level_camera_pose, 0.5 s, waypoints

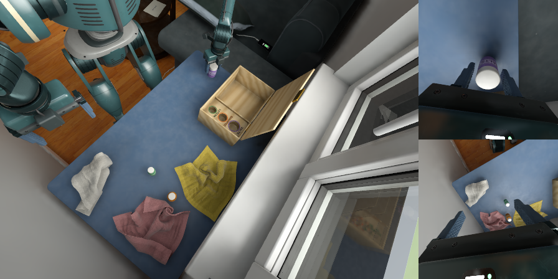R -267 479 182, 0 100 0, 76 0 65, 110. L 151 790 656, 0 100 0, 89 0 46, 59. Base. Camera 1576, 16 93 33, 99 -17 0
R433620296500600500576500565110 L538697414500600500589500546059 B500500500

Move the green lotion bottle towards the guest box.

L538694414500600500589500546065
